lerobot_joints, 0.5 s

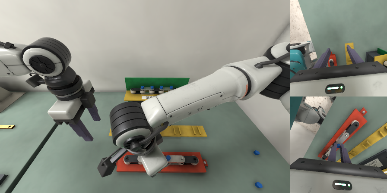R joints 100 2 -98 117 -87 93 -11, 291 -8 79, 15 -21 -97, 81 58 0, 15. L joints 112 58 -101 129 104 -89 -14, 341 220 143, 0 0 -100, 99 11 0, 70. Torso joints 313. Base. Camera 153 9 488, 73 8 -68, 11 -99 0
{"right_j1.pos": 100.2, "right_j2.pos": 1.6, "right_j3.pos": -98.5, "right_j4.pos": 117.3, "right_j5.pos": -87.4, "right_j6.pos": 92.7, "right_j7.pos": -11.0, "right_grip.pos": 12, "left_j1.pos": 112.1, "left_j2.pos": 58.1, "left_j3.pos": -100.8, "left_j4.pos": 129.1, "left_j5.pos": 103.9, "left_j6.pos": -89.1, "left_j7.pos": -14.1, "left_grip.pos": 55, "t1.pos": 312.6, "forward.pos": 0.0, "left.pos": 0.0, "turn_left.pos": 0.0}

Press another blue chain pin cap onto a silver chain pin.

{"right_j1.pos": 99.4, "right_j2.pos": 1.6, "right_j3.pos": -99.6, "right_j4.pos": 117.4, "right_j5.pos": -88.6, "right_j6.pos": 92.0, "right_j7.pos": -10.9, "right_grip.pos": 0, "left_j1.pos": 112.1, "left_j2.pos": 58.1, "left_j3.pos": -100.8, "left_j4.pos": 129.1, "left_j5.pos": 103.9, "left_j6.pos": -89.1, "left_j7.pos": -14.1, "left_grip.pos": 55, "t1.pos": 312.6, "forward.pos": 0.1, "left.pos": 0.0, "turn_left.pos": 0.0}
